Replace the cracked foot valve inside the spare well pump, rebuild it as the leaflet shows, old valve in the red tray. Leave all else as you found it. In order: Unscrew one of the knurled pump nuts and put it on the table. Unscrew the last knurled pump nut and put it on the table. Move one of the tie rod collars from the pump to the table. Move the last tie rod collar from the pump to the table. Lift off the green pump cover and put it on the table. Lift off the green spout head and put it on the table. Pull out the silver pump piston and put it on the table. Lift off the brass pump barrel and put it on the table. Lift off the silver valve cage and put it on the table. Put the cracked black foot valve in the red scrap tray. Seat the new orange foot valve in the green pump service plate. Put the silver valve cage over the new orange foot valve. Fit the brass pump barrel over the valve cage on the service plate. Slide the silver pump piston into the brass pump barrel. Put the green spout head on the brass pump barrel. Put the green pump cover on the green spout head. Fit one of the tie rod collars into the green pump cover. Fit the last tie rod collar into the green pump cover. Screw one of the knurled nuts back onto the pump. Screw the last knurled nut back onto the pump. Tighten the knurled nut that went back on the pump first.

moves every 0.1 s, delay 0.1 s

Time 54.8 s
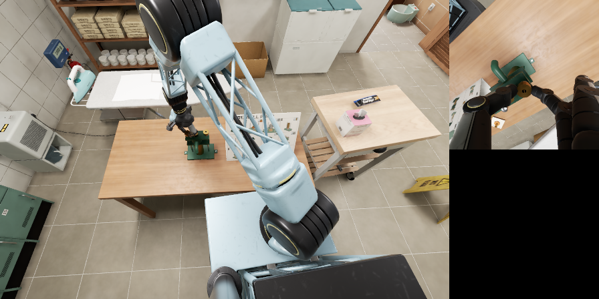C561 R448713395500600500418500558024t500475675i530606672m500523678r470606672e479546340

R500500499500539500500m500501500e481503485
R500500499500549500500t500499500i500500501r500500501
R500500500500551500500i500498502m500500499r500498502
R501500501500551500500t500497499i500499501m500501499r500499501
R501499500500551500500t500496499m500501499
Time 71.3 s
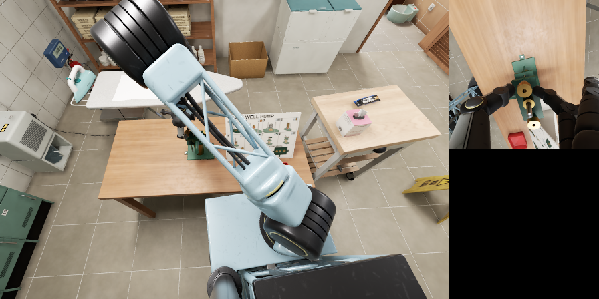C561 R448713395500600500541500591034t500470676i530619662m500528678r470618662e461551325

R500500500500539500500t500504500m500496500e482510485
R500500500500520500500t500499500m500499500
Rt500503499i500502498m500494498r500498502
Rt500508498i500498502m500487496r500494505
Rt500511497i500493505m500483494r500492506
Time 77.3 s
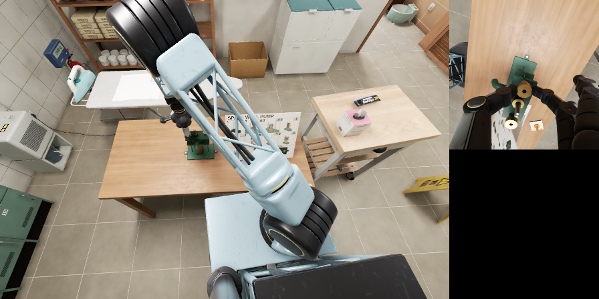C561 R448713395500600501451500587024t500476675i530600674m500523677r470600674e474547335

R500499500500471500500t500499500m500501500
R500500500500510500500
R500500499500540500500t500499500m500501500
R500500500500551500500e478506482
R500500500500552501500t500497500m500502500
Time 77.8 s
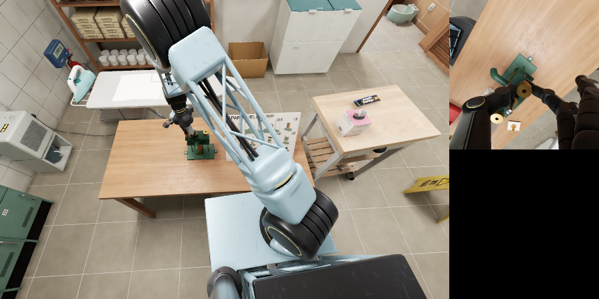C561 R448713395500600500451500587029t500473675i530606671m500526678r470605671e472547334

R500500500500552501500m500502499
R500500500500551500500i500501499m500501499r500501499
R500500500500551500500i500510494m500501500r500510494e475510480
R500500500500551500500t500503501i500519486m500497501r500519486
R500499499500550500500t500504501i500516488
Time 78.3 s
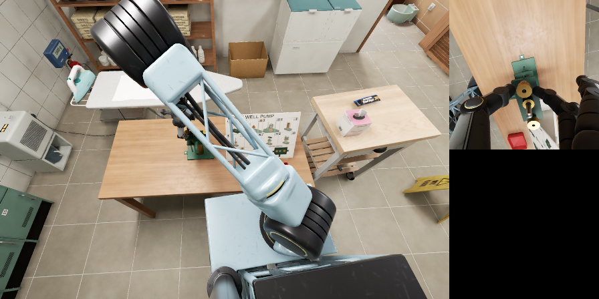C561 R448713395500600500541501591033t500471675i530612667m500527677r470611667e460552325

Rt500504500m500496500
R500500500501490500500t500502499r500503497
R501500500500460500500t500504498i500498502m500492497r500498502
R501500501500449500500t500508497i500494505m500485495r500495504
R500500501500448500500t500511497i500492507m500482494r500492506
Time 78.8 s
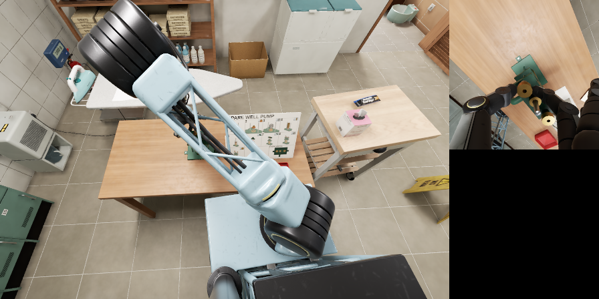C561 R448713394500600500541500591027t500474675i530623658m500524678r470623658e463550327

R500499500500449500500i500492506r500492506e519492515
R500499500500449500500t500511497i500492506r500492506
R500500500500449500500i500492506r500492505
R500500500500449500500t500505498i500499501m500492497r500498501
R500499500500449500500t500499500i500504497m500499500r500504497
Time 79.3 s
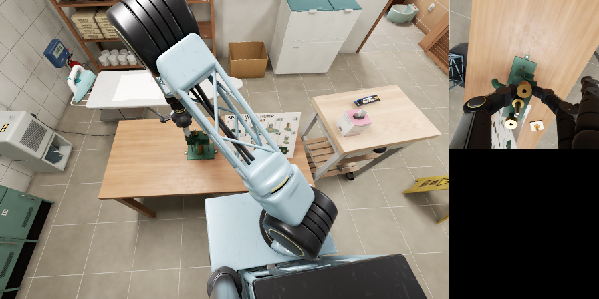C561 R448713395500600500452500588025t500475675i530612668m500523678r470611667e473547335

R500499500500471500500m500501500r500506496
R500500500500510500500t500499500
R500500499500540500500m500501500
R499500499500551500500t500499500
R500500500500552500500t500497500m500503500e477507481
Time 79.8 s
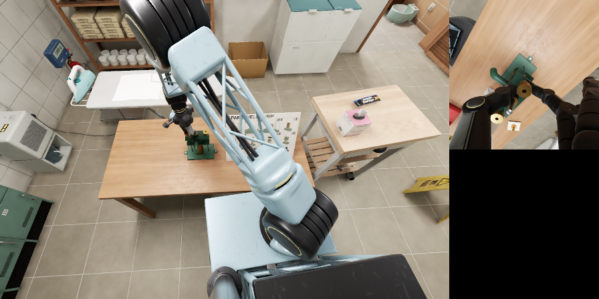C561 R448712395500600500451500587029t500473676i530616664m500525678r470616663e472547334

R501500500500551500500t500497500
R500500500500551500500t500497499
R500500500500551500500t500498500i500503497r500503498
R500500500500551500500t500504500i500508493m500496500r500509494e477510481
R500499500501551500500t500504501i500508493m500495500
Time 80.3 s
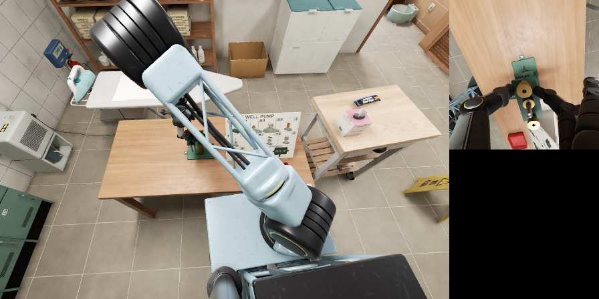C561 R448712395500600499541501591035t500470675i530618663m500528678r470618662e460551325

R500500499501539500500m500495500
R500500500500520500500t500499500m500499500
R501500500500505500500t500503499i500499501m500493498r500498502
Rt500508497i500493506m500486495r500493506
Rt500511496m500483494
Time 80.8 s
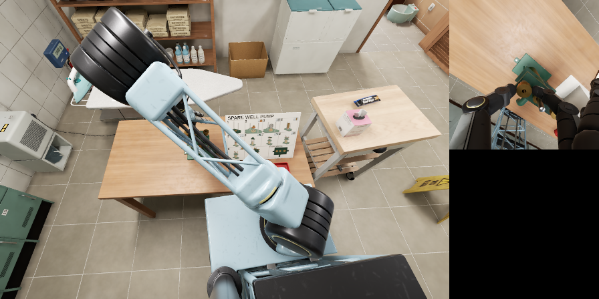C561 R448713395500600500577500564027t500473676i530624658m500523678r470624658e456554321

R500500499500489500500i500492506r500492506
R500499500500469500500t500510497i500492506m500483494r500492506
R500499500500454500500i500492506r500492506e517490514
R500499500500449500500i500492505r500492505
R500499499500449500500i500492505r500492505
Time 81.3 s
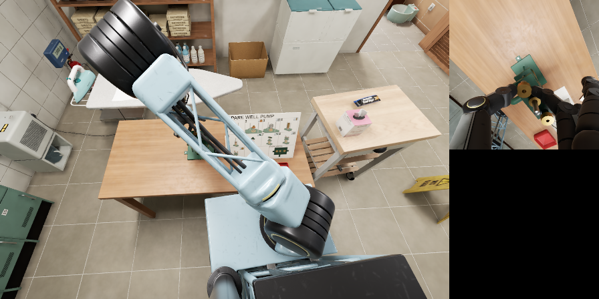C561 R448713395500600500540500592024t500475675i530611667m500523678r470612667e462551326

R500499500499449500500i500492505r500492505
R500499500499449500500i500492505r500492505
R500500500500449500500i500492504r500493504
R500500499500449500500t500505498i500498501m500491497r500499500e519494515
R501499499500450500500t500501500i500505497m500500501r500504497
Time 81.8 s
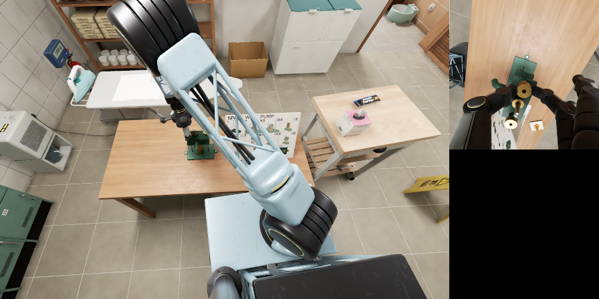C561 R448713395500600500451500587024t500475675i530599675m500523678r470600674e473547335

Rt500499500m500501500
R500500500499510500500r500504498
R500500500499540500500t500499500m500500499
R499500500500551500500t500498500m500500499
R500500500501552500500t500497500m500502500
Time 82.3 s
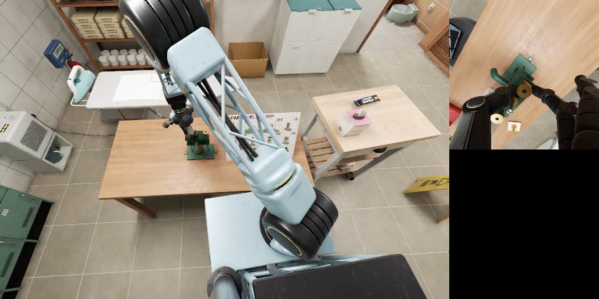C561 R448713394500600499451500587029t500473676i530605671m500525678r470606671e472547334

R501500500500551500500t500497500m500502500e477508480
R500500500500551500500i500501499r500501499
R499500500500551500500i500510493r500510494
R500499500501551500500t500503500i500520486m500497500r500519486
R501499500501550500500t500504500m500495500
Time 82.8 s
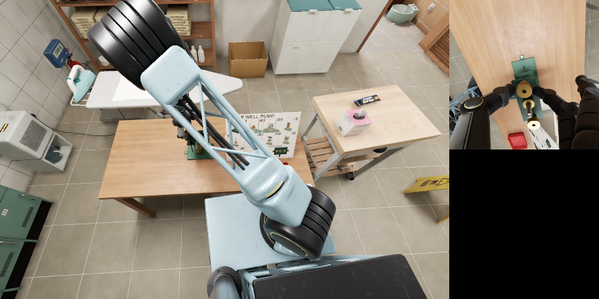C561 R448712395500600500541500591034t500470676i530610668m500527678r470612667e460551324

Rt500504500
R500500500500490500500t500501500m500499500
R500500500500460500500t500502499i500500499m500495498r500502498e514492513
R501500501500449500500t500506498i500497502m500488496r500499501
R500500499500448500500t500511496i500494505m500483494r500494504
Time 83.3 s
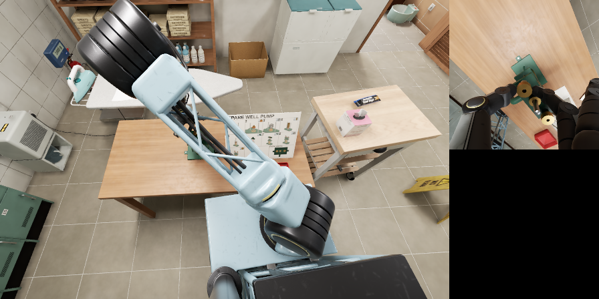C561 R448712394500600500541500591028t500473675i530621660m500524678r470621660e462551326

R500500499500449500500i500493505r500492506
R500499500499449500500t500510497i500494504m500484495r500492506
R500500500499449500500i500496503r500492505
R500500500500449500500t500505499i500502498m500491498r500498501e519495515
R501499499500449500500t500501500i500507495m500501500r500504497
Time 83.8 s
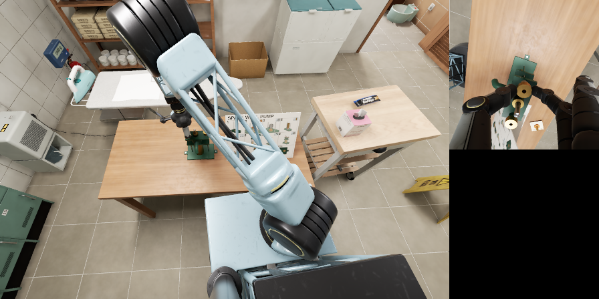C561 R448713395500600500452500588025t500475675i530607671m500523677r470610668e473547335

R500500499500471500500t500499500i500506496
R500500500499510500500
R500500500500540500500t500499500m500500499
R500500499500551500500t500499500m500501500
R500500499500552500500t500498500m500502500
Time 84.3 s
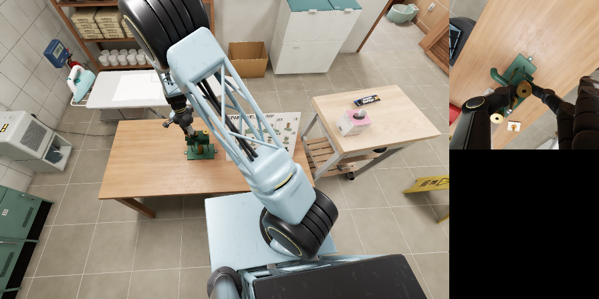C561 R448712394500600500451500587029t500473675i530613667m500525677r470615665e471547333

R501500501500551500500
R500500500500551500500e477509481
R499500500500551500500i500504497m500501500r500503497
R499499500500551500500t500503500i500512490m500498500r500510492
R501499500501550500500t500504500m500496500
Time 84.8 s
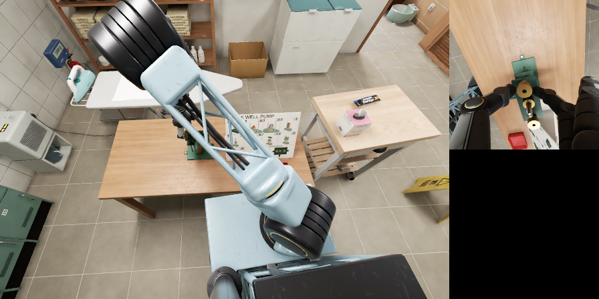C561 R448712395500600499541501591032t500471675i530615665m500527678r470617663e460552324

R501500499501539500500r500506495
R500500500500520500500t500499500m500496500
R500500501500506500500t500502499i500499500m500495498r500499501
Rt500506498i500496504m500488496r500494505
R500500499t500511496i500493506m500484494r500493506
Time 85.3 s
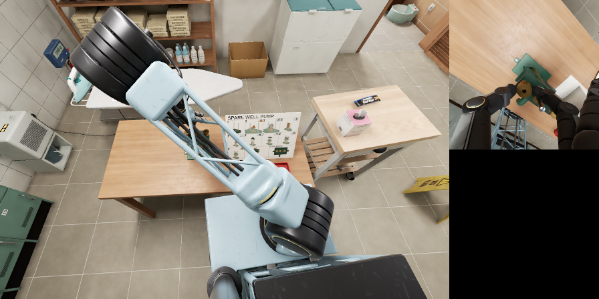C561 R448712395500600500577500564027t500473675i530623658m500523677r470624657e456554321

R500500499500488500500t500511497i500492506r500493506e502499502
R500500499500469500500i500492506m500484495r500492506
R500499500500454500500i500492506r500492506
R501499500500449500500i500492505r500492506
R501500500500449500500i500492505r500492505
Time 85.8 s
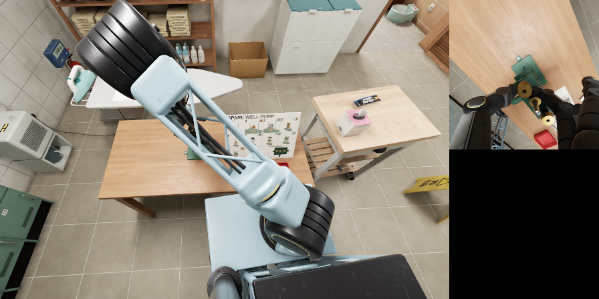C561 R448712395500600500540500592024t500475675i530612667m500523677r470612667e462550326

R500500499500449500500i500492505
R500500499499449500500i500492505r500497502e519493516
R500500499499449500500i500492504r500496502
R500500499500449500500t500505499i500498501m500492498r500498501
R501500500500449500500t500499500i500505497m500499500r500500499
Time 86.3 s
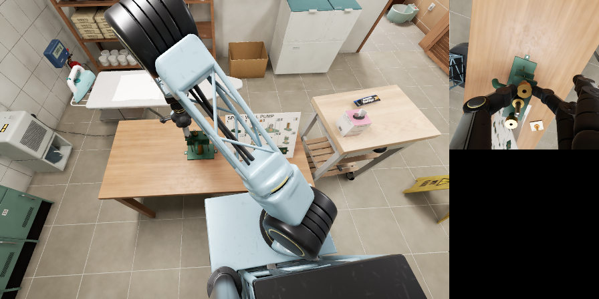C561 R448712395500600500451500587024t500476675i530599674m500523677r470604672e473547335

R500500500500471500500m500501500r500503499
R500500500500510500500t500499500
R500500499500540500500t500499500
R500500499500551500500t500499500m500501500r500500499
R500500500500552500500t500497500m500502500r500499500e476507481
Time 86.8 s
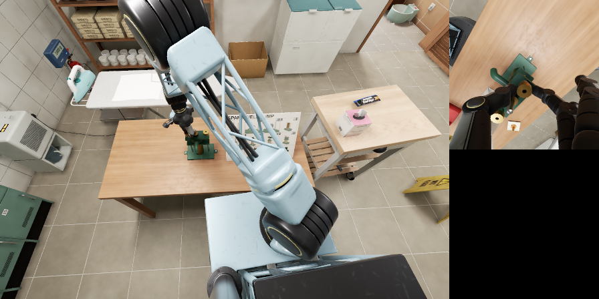C561 R448712394500600500451500587029t500473675i530605671m500526678r470606672e471547333

R501500501500552500500m500501499
R500500500500551500500r500499500
R500500500500551500500i500509494m500501500r500512492
R500499500500551500500t500503501i500519486m500497501r500525481e478510481
R500499500501551500500t500504501
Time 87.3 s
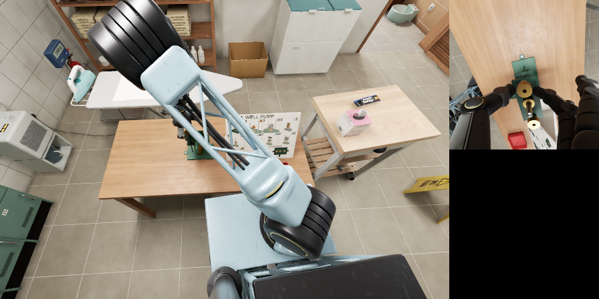C561 R448712394500600500541500591033t500471675i530610668m500527677r470603674e460552324

R500500499501528500500t500504500m500496500
R500500500500489500500t500502499
R501500501500460500500t500505498i500498502m500491497r500505495
R501500501500450500500t500509497i500493506m500485495r500501500e519490516
R500500499500448500500t500511496m500483494r500496503
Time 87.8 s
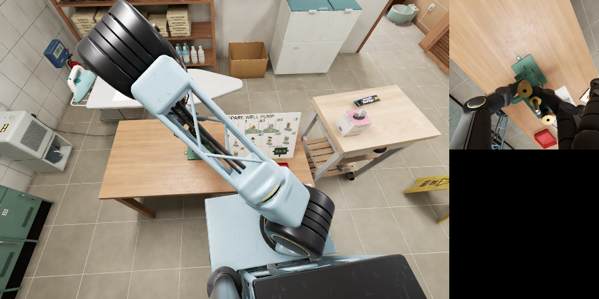C561 R448712394500600500541500591026t500474676i530623658m500524678r470618663e462551325

R500500499500448500500t500512496i500492506m500483494r500494505
R500499500499449500500i500492506r500492506
R500499500499449500500i500492506r500492505
R500500500500449500500t500505498i500498501m500491497r500498501
R500500499500449500500t500500499i500505496m500499500r500505496e519495514
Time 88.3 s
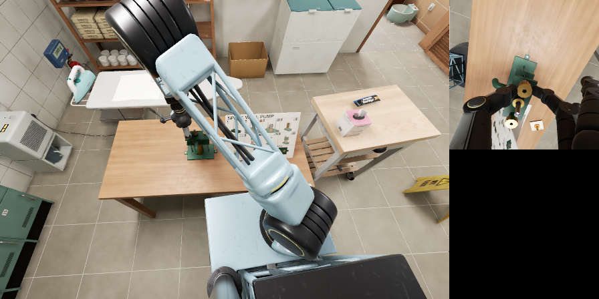C561 R448713395500600500451500587025t500475675i530611668m500524678r470608670e473547335

R500500499500471500500t500499500m500501500
R500500499499510500500
R500500499500540500500t500499500m500501500r500502499
R500500500500551500500t500499500
R500500500500552500500t500497500m500502500
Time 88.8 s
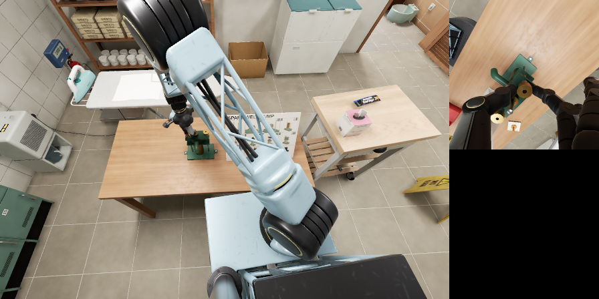C561 R448712394500600500451500587029t500474675i530616664m500526678r470616665e471547333

R500499501500552500500m500502499
R500499500500551500500e477509481
R500500500500551500500i500503498m500501500r500503497
R500500500501550500500t500503501i500508493m500497501r500509492
R501500500501550500500i500507494r500509492
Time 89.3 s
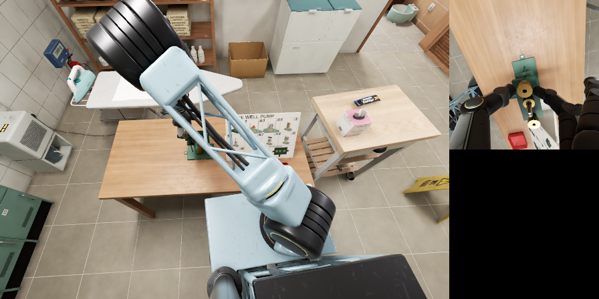C561 R448712395500600499541500591034t500471675i530619662m500528678r470616664e460552324

R500500499500540500500t500504500m500496500
R500500500500521500500t500501500m500499500
Rt500505499i500499502m500492498r500499501e495503496
Rt500509497i500494505m500485495r500494505
Rt500512496i500493506m500482494r500493506
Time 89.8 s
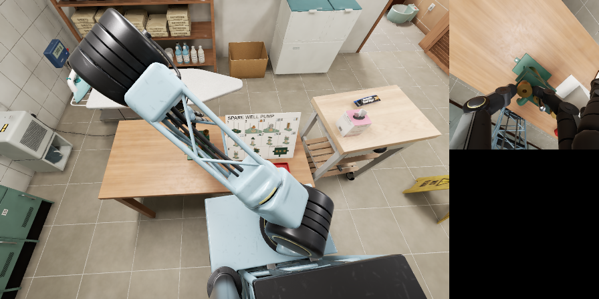C561 R448712394500600500577500564026t500475676i530624657m500524678r470623658e455554320

Ri500489508r500492506
R500499500500489500500i500493505m500482494r500492506
R500499500500469500500i500496503r500492506
R500499500500454500500r500492505
R500499500500449500500i500501499r500492505
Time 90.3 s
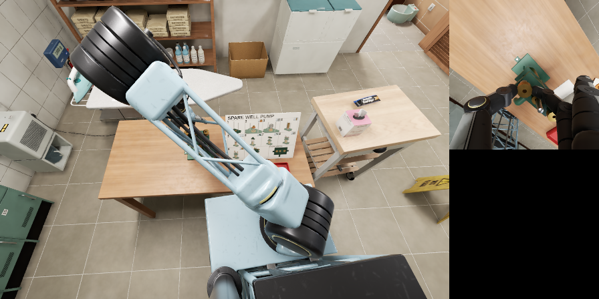C561 R448712395500600500556500583024t500476675i530607671m500523678r470612667e460552324

R500499500500449500500t500511496m500483494r500492505e520490516
R500499500500449500500r500492505
R501499500499449500500i500497502r500492504
R501499500499449500500i500495503r500494503
R500500500500450500500i500496502r500495502
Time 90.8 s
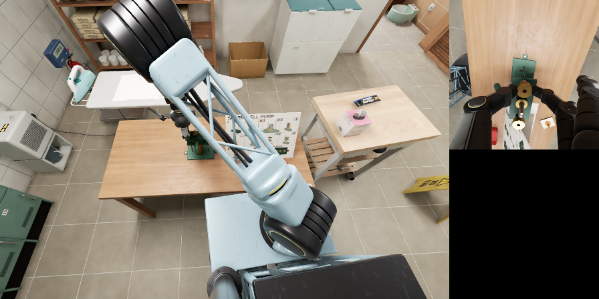C561 R448712395500600500468500595024t500476675i530606671m500523678r470599674e471547333

R500500500500450500500
R500499499500460500500i500498501r500497501e515497511
R500498500499479500500i500496502
hold
R500498499
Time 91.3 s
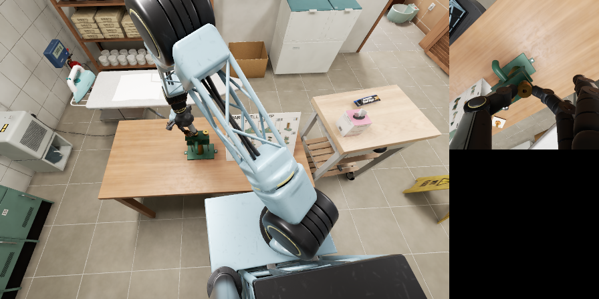C561 R448712395500600500417500556024t500476675i530601674m500523678r470595676e477546337

Ri500498501
hold
hold
hold
R499484500
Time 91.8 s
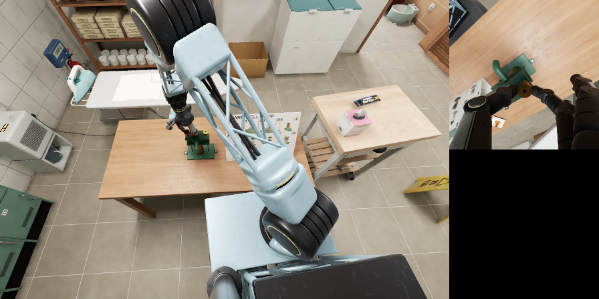C561 R448711394500600500418500557024t500476675i530598675m500523678r470595676e477545337

R498471500500501500500
R495471501501503500500
R492485501501506500500
R486502504501511500500
R483516504501516501500
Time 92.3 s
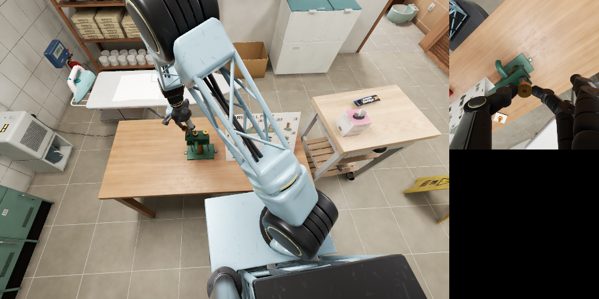C561 R445702395500600501422499562024t500476675i530598675m500523678r470595676e477541332

R481528503501520501500
R478535504501520501500
R476540504501520501500
R476541504502520501500
R477541503502520501500e468538499
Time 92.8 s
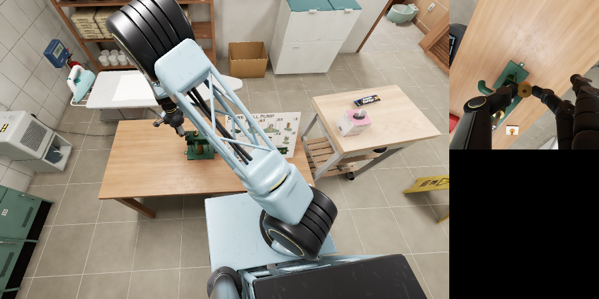C561 R435718397500600502448498585024t500476675i530598675m500523678r470595676e463557334

R477540503502520501500
R477540504502520501500
R478540504502519502500
R482540504502519502500
R485540502502517501500
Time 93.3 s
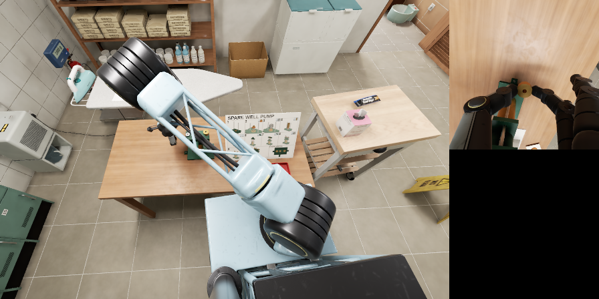C561 R423740399500600504481496598024t500476675i530598675m500523678r470595676e449578334

R488543501502511501500
R491544501501505501500
R495540502
R498531501
R499521500
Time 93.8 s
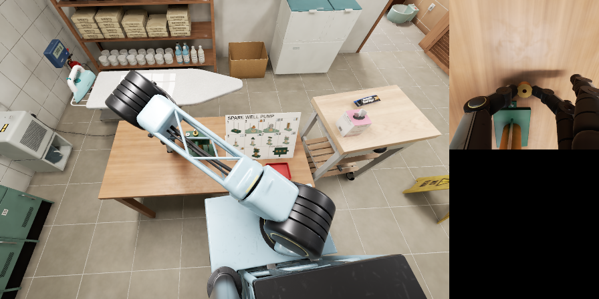C561 R418761400500600506495494600024t500476675i530598675m500523678r470595676e443597336

R500512499
R501506500
R501503500
hold
hold
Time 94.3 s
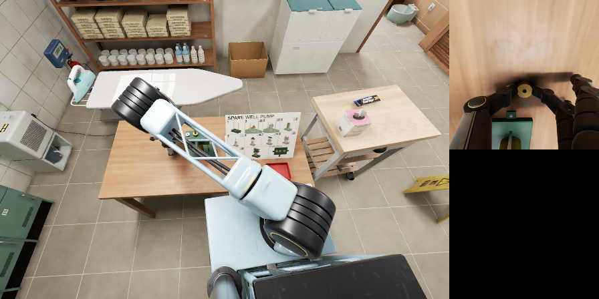C561 R418766400499600506495494600024t500476675i530598675m500523678r470595676e443600338

hold
hold
hold
R500500500500500500500
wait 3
R501500500501499500500t500506498i500499500m500489496
R501501501t500501500i500499500m500498500
